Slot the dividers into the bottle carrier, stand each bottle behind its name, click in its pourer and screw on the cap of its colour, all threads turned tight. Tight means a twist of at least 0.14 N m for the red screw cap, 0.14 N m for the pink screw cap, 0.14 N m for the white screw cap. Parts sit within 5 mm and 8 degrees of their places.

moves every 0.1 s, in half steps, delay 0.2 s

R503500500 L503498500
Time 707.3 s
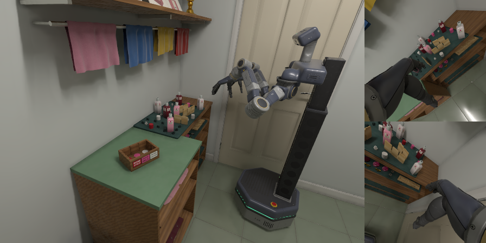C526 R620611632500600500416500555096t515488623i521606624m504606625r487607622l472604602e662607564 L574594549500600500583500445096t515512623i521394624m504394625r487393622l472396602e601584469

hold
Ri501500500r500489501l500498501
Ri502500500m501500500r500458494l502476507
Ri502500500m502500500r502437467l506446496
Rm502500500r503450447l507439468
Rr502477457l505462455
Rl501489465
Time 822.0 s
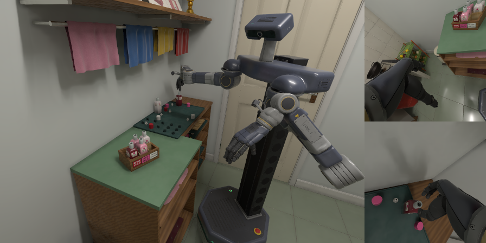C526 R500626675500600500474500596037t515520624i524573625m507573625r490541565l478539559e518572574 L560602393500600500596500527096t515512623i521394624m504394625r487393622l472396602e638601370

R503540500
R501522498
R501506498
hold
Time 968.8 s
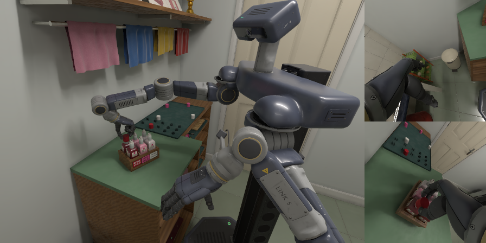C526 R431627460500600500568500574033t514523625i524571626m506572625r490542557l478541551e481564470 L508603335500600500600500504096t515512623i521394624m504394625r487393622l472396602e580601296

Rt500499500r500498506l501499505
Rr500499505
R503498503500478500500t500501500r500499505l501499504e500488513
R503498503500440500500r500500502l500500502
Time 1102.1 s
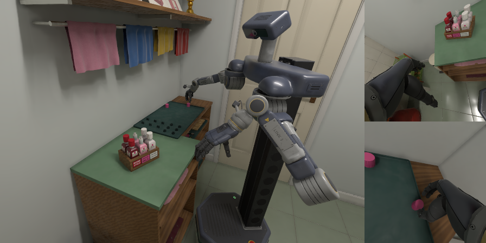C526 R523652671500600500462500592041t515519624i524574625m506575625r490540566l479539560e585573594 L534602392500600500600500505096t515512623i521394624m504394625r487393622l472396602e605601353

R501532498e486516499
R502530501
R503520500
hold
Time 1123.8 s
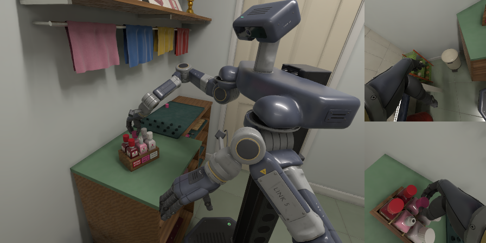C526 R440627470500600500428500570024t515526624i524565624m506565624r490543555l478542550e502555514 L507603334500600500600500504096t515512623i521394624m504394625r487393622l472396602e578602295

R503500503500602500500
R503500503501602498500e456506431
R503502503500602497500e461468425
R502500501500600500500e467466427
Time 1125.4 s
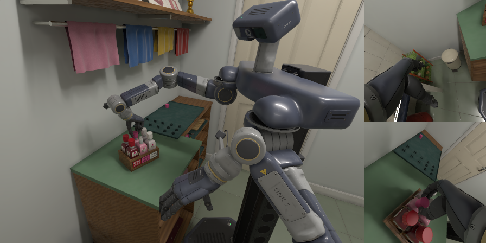C526 R441628470500600500546500589024t515526624i524566625m506566625r490543555l478542550e487554489 L508603334500600500600500504096t515512623i521394624m504394625r487393622l472396602e578602295

Rt500499500i500501500m500501500
Rt500498500i500501500m500501500
Rt500497500i500503500m500503500
Rt500497500i500504500m500504500
Rt500496500i500505500m500507500r500499502l500499501
Rm500508500r500498506l501498505
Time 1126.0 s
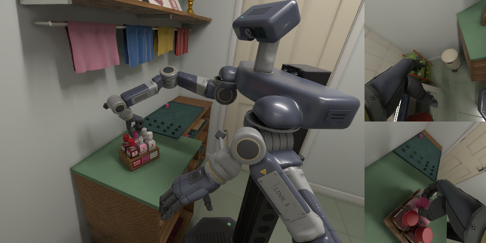C526 R441628470500600500547500589030t515523624i524569625m506567625r490543555l478542550e487554489 L507603334500600500600500504096t515512623i521394624m504394625r487393622l472396602e578602295

Ri500503500m501509501r500498504l500498504
Rm501509501r500497504l501498506
R503500505500498500500m501509501r500498504l500500503
R503500505500468500500m501508501l500500503
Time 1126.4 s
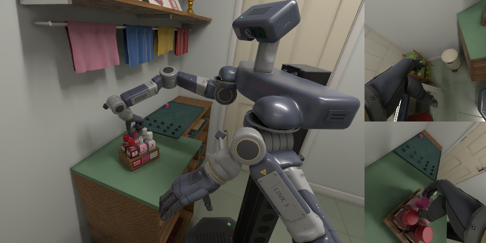C526 R440628469500600500546500589037t515520624i524573625m506572624r490541561l478540555e487554489 L507603334500600500600500504096t515512623i521394624m504394625r487393622l472396602e578602295

R502500504500426500500m500506501l500500502
R503498503499400502500m500503501r500500502e528460545
R502498501499394502500m500498501l501500501
R503498500500394500500m500495500r500501501l501500501e541460554
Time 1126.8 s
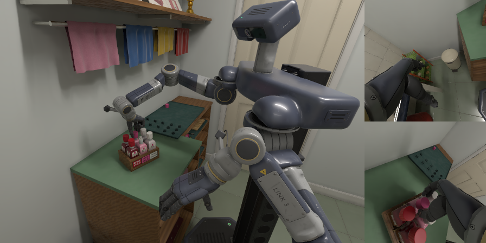C526 R440628470500600500501500600042t515520624i524573625m507580625r490539564l478539559e490549495 L507603334500600500600500504096t515512623i521394624m504394625r487393622l472396602e578602295

R503498500500394500500r500501501
R503500500498394499500m500497499e562492579
R503500500498396499500e574526593
R502498501499396502500e581544588
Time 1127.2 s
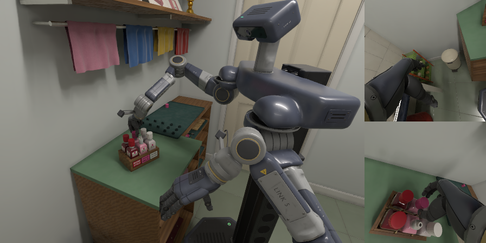C526 R441628470501600501428500569040t515519624i524573625m507575625r490540566l479539560e501544510 L508603334500600500600500504096t515512623i521394624m504394625r487393622l472396602e578602296

R502498501499398502500e579534571
R502498501497410500500
R500498500497428500500
R500500500499440502500
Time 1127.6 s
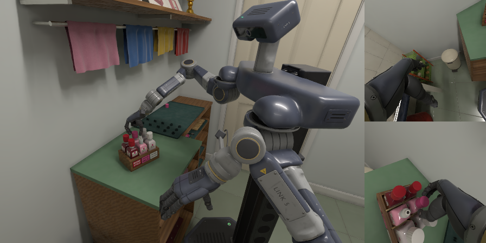C526 R441628470501600501400501501039t515519624i524573625m507574625r490540566l479539560e517549525 L508602335500600500600500504096t515512623i521394624m504394625r487393622l472396602e578602295

R499500502500442500500
R500498503500442500500
R500498500499442502500i500501501e513538513
R502500501500444500500
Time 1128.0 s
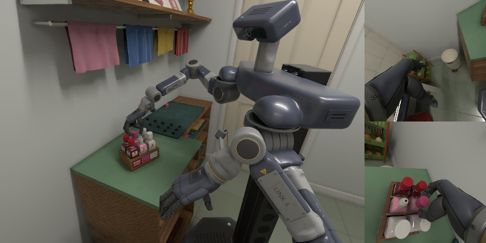C526 R441628470500600501410501457039t515519624i524573625m507574625r490540566l479539560e522552528 L507603334500600500600500504096t515512623i521394624m504394625r487393622l472396602e578602295

R503500500500438500500e499564504
R503500500500428500500
R501500498500420500500
R503500497500410500500e450544467
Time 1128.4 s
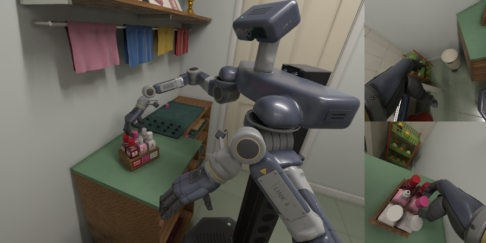C526 R440628471500600500439500421039t515520624i524574626m506573625r490540566l479539560e522565529 L508602334500600500600500504096t515512623i521394624m504394625r487393622l472396602e578602295

R505500494500398500500m500503501
R501498498502394501500e412506434
R501500498502392501500
R502498501502392501500e408486407
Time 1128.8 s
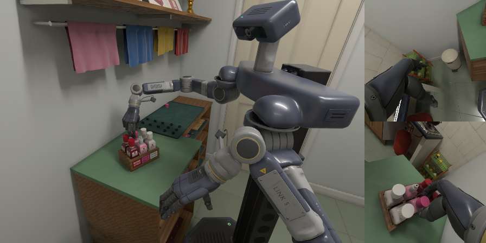C526 R441628470500600499507499400039t515520624i524574626m506574625r490540566l479539560e508572519 L508603335500600500600500504096t515512623i521394624m504394625r487393622l472396602e578602295

R502498501503394500500m500499500
R502496501503426500500
R503498500503468500500
hold
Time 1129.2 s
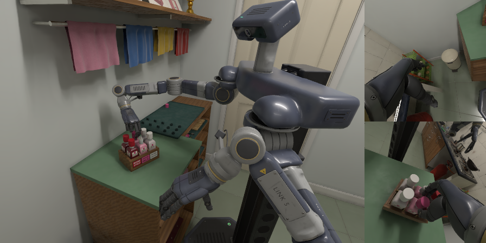C526 R441628470500600499572499431039t515520624i524574626m506574625r490540566l479539560e492569501 L507603334500600500600500504096t515512623i521394624m504394625r487393622l472396602e578602295

hold
R502496504
R500494503
hold
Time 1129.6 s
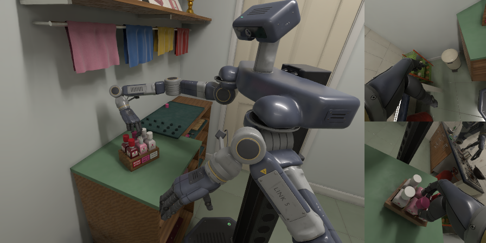C526 R441628470500600500573500432039t515520624i524574626m506574625r490540566l479539560e492569500 L508603335500600500600500504096t515512623i521394624m504394625r487393622l472396602e578602296

hold
R502498501
hold
Rt500504500i500495500m500496500
Rt500505500i500494500m500495500
Ri500494500m500495500
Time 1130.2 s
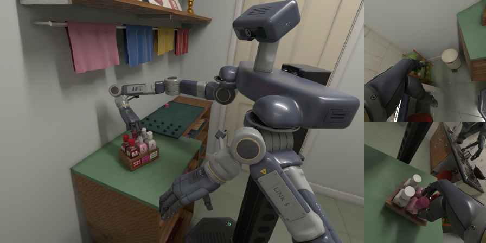C526 R440627470500600500573500432038t515520624i524573626m506573625r490540566l479539560e491569500 L508603334500600500600500504096t515512623i521394624m504394625r487393622l472396602e578602295

Rt500504500i500494500m500498500
Rt500503500i500498499m500500499
Rt500504500i500499499
Rt500504500
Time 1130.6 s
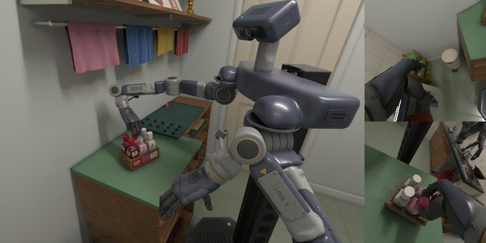C526 R440627470500600500573500432028t515525624i524568626m506570626r490540566l479539560e491569500 L508603334500600500600500504096t515512623i521394624m504394625r487393622l472396602e578602295

Rt500499500
Rt501508498i499494499m500495499r500500499l500500499
Rt502517494i499489497m500490497r500500497l500500497
Rt502524491i498486496m500488496
Rt502523492r500500497l501500497
Rr500500497l501501498e498512496
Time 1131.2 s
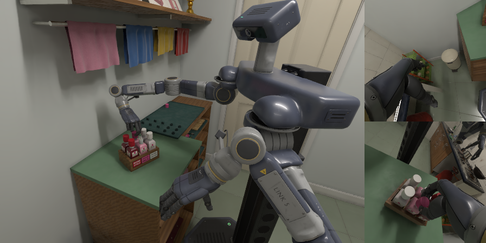C526 R440627470500600500573500431024t515529624i524567625m506568625r490540563l479539557e491569500 L507603334500600500600500504096t515512623i521394624m504394625r487393622l472396602e578602295

Rl501501498
R503498500500528500500r500500497l500500498
R503498500500572500500l500500498
R503500503499600502500r500501497l500500498
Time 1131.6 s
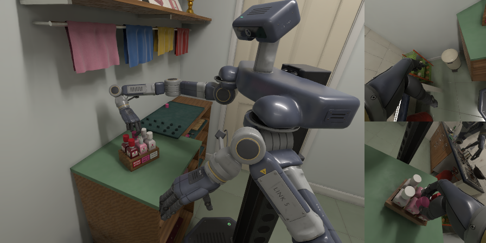C526 R440627470500600500567500426024t515529624i524567625m506569625r490540560l479540555e493571502 L507603334500600500600500504096t515512623i521394624m504394625r487393622l472396602e578602296

R503500503499606502500
R502498501500608500500l500501498
R500498500500608500500r499501499
R500498500500602503500
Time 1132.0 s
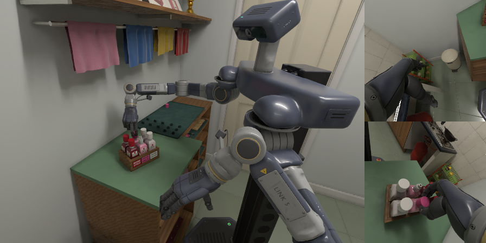C526 R441627470501600500496500400024t514529624i524567625m506569625r490541558l479540552e510578520 L508602335500600500600500504096t515512623i521394624m504394625r487393622l472396602e578602296

R502498501500594503500e559490538
R502498501499588502500m499489496r500501499l500501499
R500498500499582502500
R501500498500576500500
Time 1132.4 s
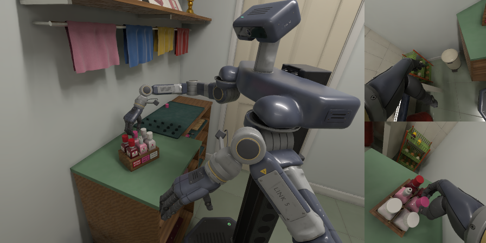C526 R441627470500600501431500428024t515529624i524567625m506568625r490542557l478541551e524577529 L508603334500600500600500504096t515512623i521394624m504394625r487393622l472396602e578602295

R501500498498574499500e494478501
R502500501498576499500
R502500501500578500500
R500500500502584501500
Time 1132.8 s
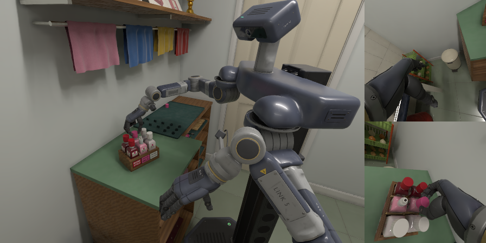C526 R441627470500600500403500477023t514529624i524567625m506568625r490542556l478542551e524572530 L508603334500600500600500504096t515512623i521394624m504394625r487393622l472396602e578602295

R499500502500596500500
R499500502500606500500e420510446
R500500503500608500500
R500500503502608501500e419514425
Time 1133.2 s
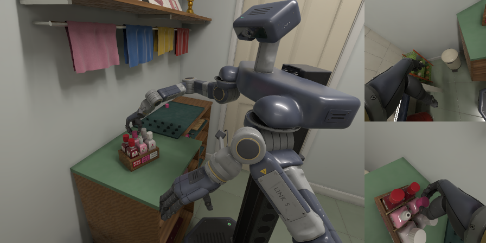C526 R441627470500600500411501545023t514529624i524567625m506568625r490542556l478542551e512575522 L508603334500600500600500504096t515512623i521394624m504394625r487393622l472396602e578602295

R502500501501610498500e424508418
R502500501501598498500e437484428
R503500503501576498500t505522492r500501500e455466448
R503500503500562500500e467462461
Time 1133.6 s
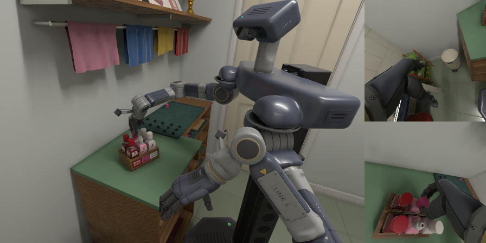C526 R440628470500600500469500595023t513529623i524566625m506568625r490542556l478542551e496575506 L507603334500600500600500504096t515512623i521394624m504394625r487393622l472396602e578602296

R503500503500558500500e473470463
R503498503500556500500e475474461
R502498501500554500500t508523493e479474465
R503498503500544500500e483478471
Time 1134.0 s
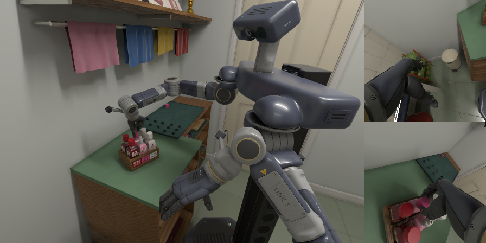C526 R440628470500600500514500599023t511529623i524565625m506569625r490543556l478542551e490568498 L507603334500600500600500504096t515512623i521394624m504394625r487393622l472396602e578602296

R503498503500524500500t511523493m500488496
hold
Rt512524492i498490497
hold
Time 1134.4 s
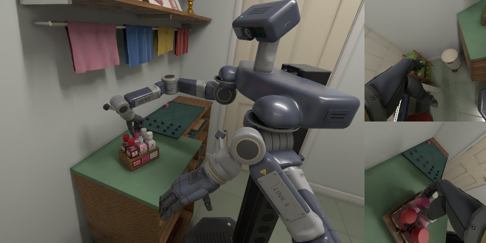C526 R440628470500600500533500594023t510528623i524565625m507568625r490543556l478542551e488565494 L507603334500600500600500504096t515512623i521394624m504394625r487393622l472396602e578602296

R503498503500492500500t513524492e499486502
R502498501500472500500e505466509
R502498501500458500500e507452511
R502498504500452500500e510458516
R502498504500452500500
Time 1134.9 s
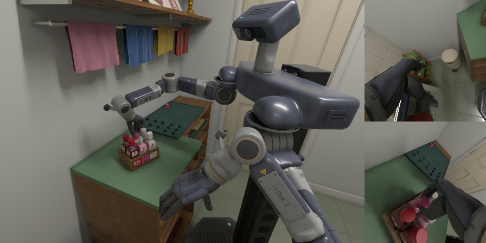C526 R441628470501600500519500598023t514528624i524565625m507568625r490543556l478542551e489559496 L508603334500600500600500504096t515512623i521394624m504394625r487393622l472396602e578602295

R500498503500452500500e515478523
R499498502500460500500
Rt500524492i498487496m499493497
R502498501500496503500
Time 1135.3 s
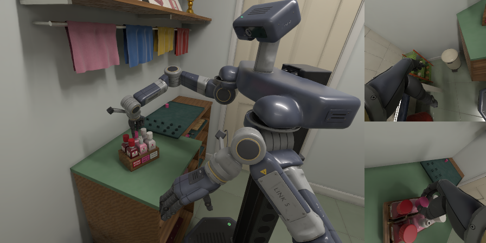C526 R441627470501600500484500599023t521528624i524567625m506566624r490543556l478542551e493554501 L508603334500600500600500504096t515512623i521394624m504394625r487393622l472396602e578602295

Rt497524492m500493497
R502500501500500500500
hold
Rt498523492
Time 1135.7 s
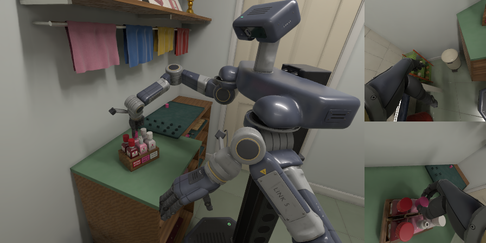C526 R441628470500600500479500598023t520528624i523567625m505566624r490543556l478542551e493554502 L507603334500600500600500504096t515512623i521394624m504394625r487393622l472396602e578602295

R502498501500510500500
R502498501500532500500
R502498501500538500500
R503498500
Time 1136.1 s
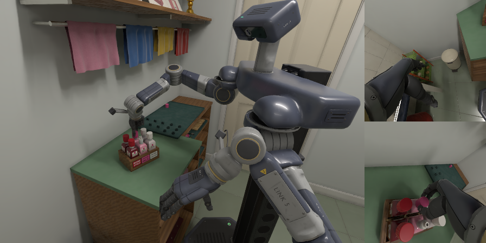C526 R441628470500600500485500599023t518529624i524567625m505567624r490543556l478542551e492555500 L508603334500600500600500504096t515512623i521394624m504394625r487393622l472396602e578602295

hold
hold
R502498501500502500500
hold
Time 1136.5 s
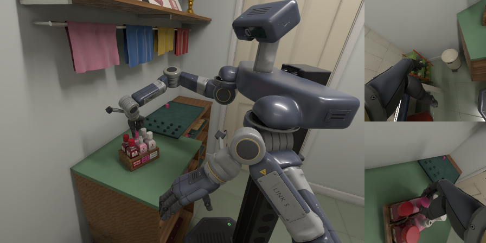C526 R441628470501600500498500600023t515529624i524567625m506568625r490543556l478542551e491556499 L507603334500600500600500504096t515512623i521394624m504394625r487393622l472396602e578602295

hold
Rt501513497i499493498m500494498
Rt500501500i500499500m500499500
Rt500499500i500501500m500501500
Rt500498500i500503500m500503500
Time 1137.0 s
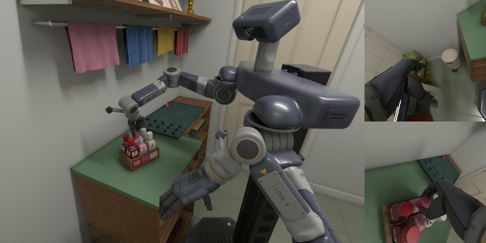C526 R440627470501600500499500600026t514527624i524567625m506568625r490543556l478542551e491556498 L507603334500600500600500504096t515512623i521394624m504394625r487393622l472396602e578602296

Rt500498500i500504500m500504500
Rt500493500i500507500m500507500r500499502l500499501
Rt501492500i500505500m500504500r500497503l500498504
Rr500498506l501497504
Rt501498500r500499505l501499505
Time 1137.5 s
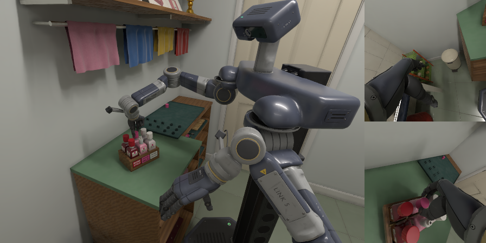C526 R440627470501600500499500600037t514522624i524573625m506574625r490542557l478541551e491556498 L508603334500600500600500504096t515512623i521394624m504394625r487393622l472396602e578602296

Rr500499504
R503490503t500501500m501500500r500499503l500500503
R502468507r500500502e505478504
R500456526500498500500r500500502l500500502e515468517
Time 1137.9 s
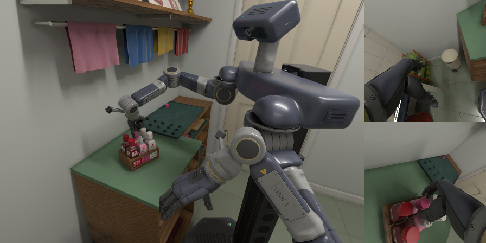C526 R440627470501600500499500600041t515518624i524574625m506575625r490540563l479540557e491556498 L507603334500600500600500504096t515512623i521394624m504394625r487393622l472396602e578602296

R496460559500496500500e526470534
R495480586499494502500r500500501e538482551
R494510600499494502500e538496551
R494536600500494500500l501499501
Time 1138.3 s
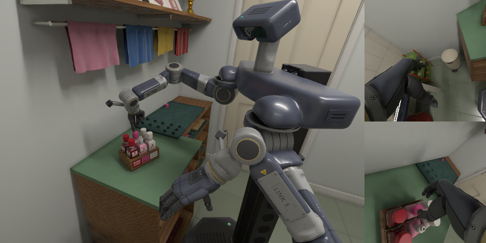C526 R440619479500600500497500600041t515519624i524574625m507575625r490540565l478540559e496550506 L508603334500600500600500504096t515512623i521394624m504394625r487393622l472396602e578602296

R493548597500494500500
R493552592502494501500
R495554589502494501500e527524530
R497552574499494502500e521520522
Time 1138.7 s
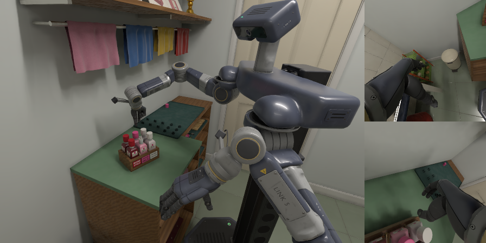C526 R437629503500600500492500600041t515519624i524574625m507575625r490540566l479539560e503555515 L507603335500600500600500504096t515512623i521394624m504394625r487393622l472396602e578602296

R499546553
R500534528502498501500
R500514510
hold
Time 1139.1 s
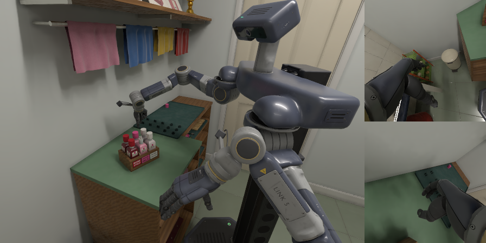C526 R436639515500600499489501599041t515519624i524574625m507575625r490540566l479539560e506559518 L508602335500600500600500504096t515512623i521394624m504394625r487393622l472396602e578602295

hold
hold
hold
hold
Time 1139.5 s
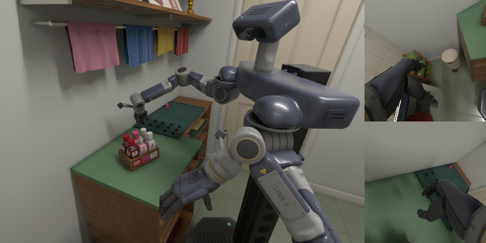C526 R436640516500600500488500599041t515519624i524574625m507575625r490540566l479539560e506559518 L508603335500600500600500504096t515512623i521394624m504394625r487393622l472396602e578602295

R501498498
hold
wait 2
B499498500
B497493500
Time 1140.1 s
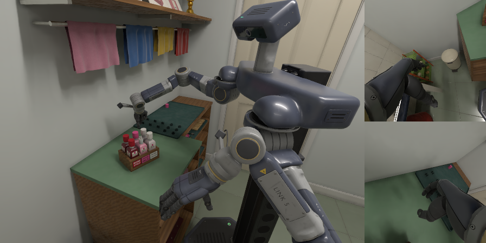C526 R436639515500600500488500599041t515519624i524574625m507575625r490540566l479539560e506559518 L507603334500600500600500504096t515512623i521394624m504394625r487393622l472396602e578602295

B494485500
B490476500
B486467499
B482460499
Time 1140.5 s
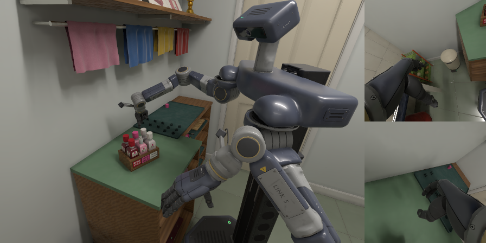C526 R438639521500600500488500599041t515519624i524574625m507575625r490540566l479539560e509559525 L510603340500600500600500504096t515512623i521394624m504394625r487393622l472396602e581602302

B479454499
B477449500
B476444500
B475441499
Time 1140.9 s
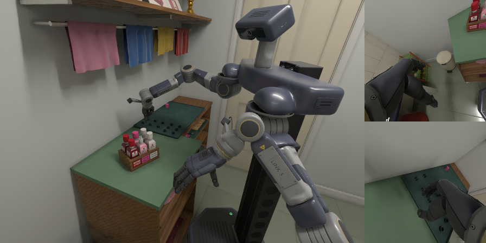C526 R447639542500600500489500599041t515519624i524574625m507575625r490540566l479539560e517559545 L518603361500600500600500503096t515512623i521394624m504394625r487393622l472396602e589602322

B474439499
B473438499
B473437499
B473439499
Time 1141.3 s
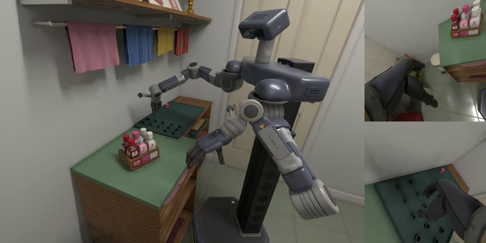C526 R458640570500600500489500599041t515519624i524574625m507575625r490540566l479539560e528559572 L528603388500600500600500503096t515512623i521394624m504394625r487393622l472396602e599602349

B475442500
B476446500
B479451499
B481457499
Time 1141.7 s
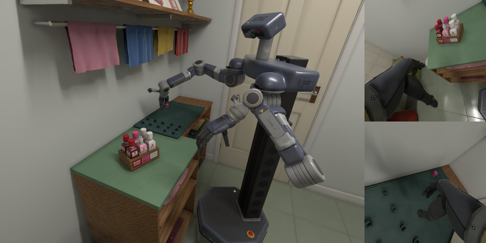C526 R469640597500600500489500599041t515519624i524574625m507575625r490540566l479539560e539559599 L539602415500600499600500503096t515512623i521394624m504394625r487393622l472396602e609602375

B484463500
B487470500
B491479499
B495487499
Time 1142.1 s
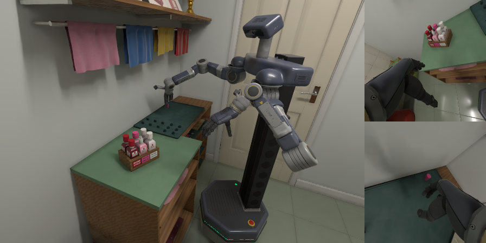C526 R476640614500600500489500599041t515519624i524574625m507575625r490540566l479539560e545559616 L546602433500600499600500503096t515512623i521394624m504394625r487393622l472396602e616602392

hold
hold
hold
hold
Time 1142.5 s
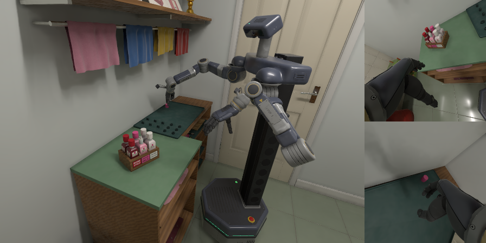C526 R476640617500600500489500599041t515519624i524574625m507575625r490540566l479539560e547559619 L546603435500600500600500503096t515512623i521394624m504394625r487393622l472396602e617602396

hold
hold
hold
hold
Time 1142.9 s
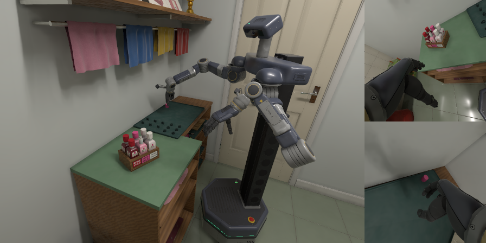C526 R477639617500600500489500599041t515519624i524574625m507575625r490540566l479539560e547559619 L547602435500600500600500503096t515512623i521394624m504394625r487393622l472396602e617602396

hold
R499504520500498500500
R498510544
R496518572500496500500
